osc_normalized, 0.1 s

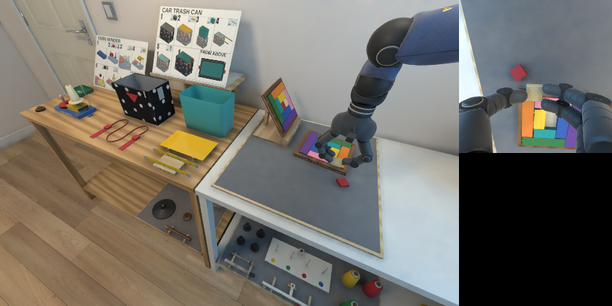R 704 -138 72, -1 0 -100, 24 97 -1, 23, tips 0 -25 159, 15 21 161, -15 21 160. Base. Camera 135 25 529, 70 26 -66, 35 -94 0

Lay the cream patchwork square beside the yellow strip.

[0.138, 0.047, -0.020, 0.000, 0.000, 0.000, 0.89, 0.000, 0.000, 0.000, 0.000, 0.000, 0.000, 0.000, 0.000, 0.000, 0.000, 0.000, 0.000]
